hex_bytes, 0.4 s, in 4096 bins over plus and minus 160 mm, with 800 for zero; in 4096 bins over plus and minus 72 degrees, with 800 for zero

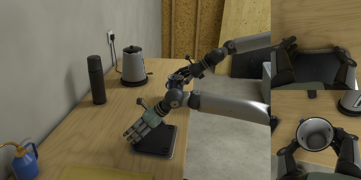R 197 533 1126, -81 58 3, 4 0 100, 75, tips 0 -47 145, 23 43 147, 0 46 147, -23 43 147. L -30 602 808, -66 73 18, 38 12 92, 106, tips 0 62 145, 23 -61 147, 0 -61 147, -23 -61 146. Camera 632, -2 45 89, 100 5 0

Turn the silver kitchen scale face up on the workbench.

7FF8007FA80080080085680080080080080080080080080080080080055788057E800800800275800800800800800800800800800800800800
